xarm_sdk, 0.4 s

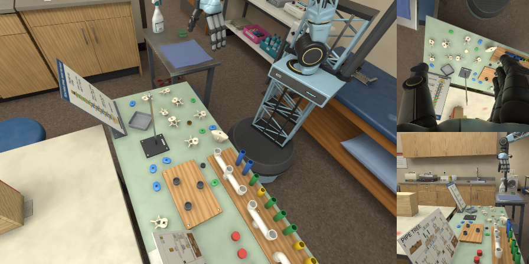R 558 -310 505, 0 0 -100, 0 100 0, 152, tips 0 -92 176, 30 90 178, 0 90 178, -30 90 178. Base. Camera 1212 308 934, -47 -42 -78, -73 68 8
arm.set_servo_cartesian([558.4, -309.8, 504.9, 180.0, 0.2, 180.0])
arm.set_gripper_position(850)
arm.move_thumb(0.0, -92.4, 176.0)
arm.move_index(30.3, 90.1, 178.2)
arm.move_middle(0.0, 90.1, 178.2)
arm.move_ring(-30.3, 90.1, 178.2)
base.move(0.0, 0.0, 0.0)

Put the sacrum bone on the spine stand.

arm.set_servo_cartesian([559.4, -308.6, 504.7, 180.1, 0.0, 180.0])
arm.move_thumb(0.0, -92.3, 176.1)
base.move(101.1, 5.4, 6.5)
